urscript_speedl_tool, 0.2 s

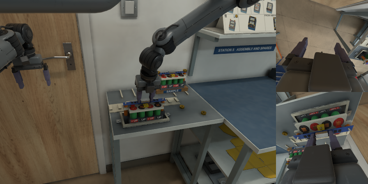R 40 394 637, -6 97 26, -97 0 -23, 47. L -436 334 641, 0 100 0, 95 0 30, 94. Base. Camera 507, 1 49 87, 100 -2 0

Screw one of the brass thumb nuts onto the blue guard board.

speedl(in_tool([-0.023, -0.014, -0.071, -0.04, 0.03, -0.04]), a=5) # right
rq_move(152) # right
speedl(in_tool([0.000, 0.000, 0.000, 0.00, 0.00, 0.00]), a=5) # left
rq_move(0) # left
set_base([0.000, 0.000, 0.00])
